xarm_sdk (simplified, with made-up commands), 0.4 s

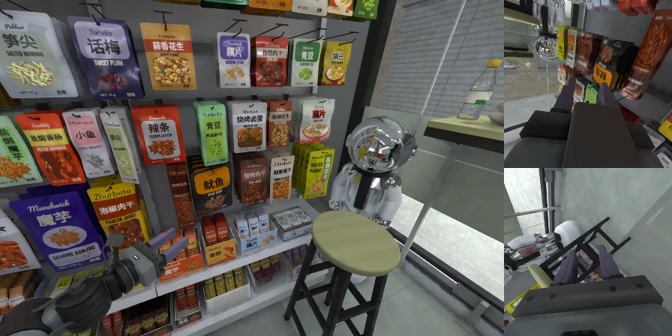R 485 -312 649, 63 -12 -77, -75 14 -64, 40. L 540 359 795, 97 -21 -7, 21 98 0, 46. Base. Head 20 26. Camera 246 32 1198, 85 31 -43, 34 -94 0
right.set_servo_cartesian([484.9, -311.7, 649.3, -140.0, 0.0, -100.4])
right.set_gripper_position(361)
left.set_servo_cartesian([540.2, 358.6, 794.8, -180.0, 86.1, 167.6])
left.set_gripper_position(416)
base.move(0.0, 0.0, 0.0)
head.move(20.1, 25.8)

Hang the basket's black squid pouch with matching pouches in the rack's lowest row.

finish()
